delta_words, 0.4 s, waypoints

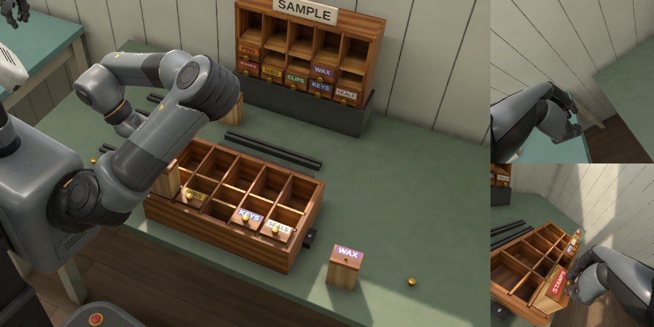R -207 939 893, 5 100 2, 90 -4 -43, 7, tips 16 35 123, 24 57 125, 6 58 124, -14 42 57. L -661 899 1405, 0 100 0, -34 0 -94, 20, tips 17 -29 124, 25 -65 125, 6 -65 124, -13 -40 66. Base. Camera 1164, 0 73 68, 100 0 0

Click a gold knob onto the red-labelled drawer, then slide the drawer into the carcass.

R right 1 down 39 tipaway 0 close 7t504530487i499484493m500486493r500499501 L right 0 open 1t500501500i500500500m500500500r500500500 B500500500
